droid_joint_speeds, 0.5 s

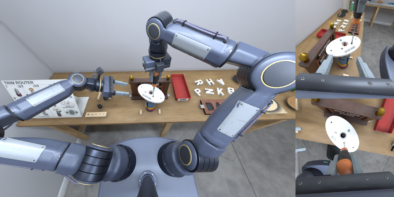R joints 3 27 57 84 -35 97 -140, 400 -60 371, 0 0 -100, 25 -97 0, 29. L joints 72 42 88 116 -5 43 109, 407 102 290, 16 -87 -47, -98 -18 -1, 60. Torso joints 587. Base. Head -3 56. Camera 43 -3 728, 55 -3 -83, -6 -100 0

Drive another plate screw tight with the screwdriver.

[-0.19, -0.11, -0.33, 0.03, 0.13, -0.10, 1.59, 1.00, 0.00, 0.00, 0.00, 0.00, 0.00, 0.00, 0.00, 0.45, -0.001, 0.000, 0.000, 0.000, 0.00, 0.00]
